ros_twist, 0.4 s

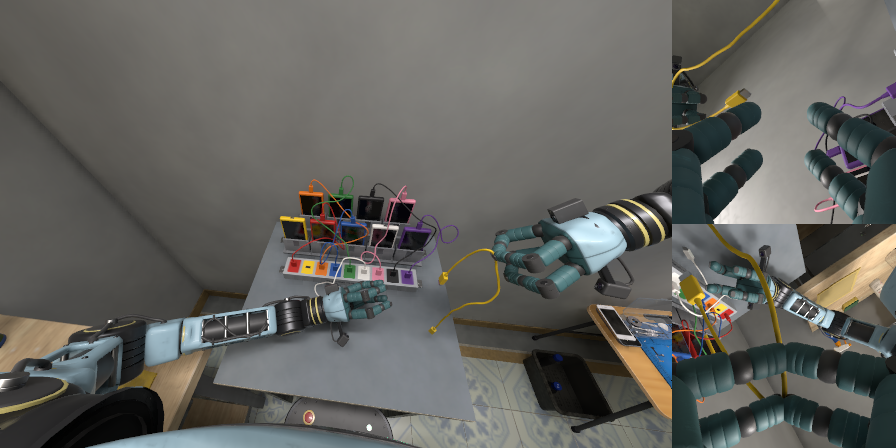R 331 -201 328, -16 78 -60, -84 21 50, 0, tips 19 -3 107, 19 5 108, -19 5 108, -19 -5 108. L 366 -66 132, 30 -94 19, 64 5 -77, 28, tips 19 22 131, 19 -22 131, -19 -23 131, -19 23 131. Base. Camera 130 9 623, 66 8 -75, 13 -99 0

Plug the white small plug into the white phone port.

right_twist: {linear: {x: 0.000, y: 0.000, z: 0.000}, angular: {x: 0.00, y: 0.00, z: 0.00}}
right_gripper: {position: 0.000}
right_thumb: {thumb_x: 0.000, thumb_y: 0.000, thumb_z: 0.000}
right_index: {index_x: 0.000, index_y: 0.000, index_z: 0.000}
right_middle: {middle_x: 0.000, middle_y: 0.000, middle_z: 0.000}
right_ring: {ring_x: 0.000, ring_y: 0.000, ring_z: 0.000}
left_twist: {linear: {x: 0.026, y: 0.025, z: -0.030}, angular: {x: -0.30, y: 1.27, z: 0.17}}
left_gripper: {position: 0.028}
left_thumb: {thumb_x: 0.000, thumb_y: 0.000, thumb_z: 0.000}
left_index: {index_x: 0.000, index_y: 0.000, index_z: 0.000}
left_middle: {middle_x: 0.000, middle_y: 0.000, middle_z: 0.000}
left_ring: {ring_x: 0.000, ring_y: 0.000, ring_z: 0.000}
cmd_vel: {linear: {x: 0.000, y: 0.000}, angular: {z: 0.000}}
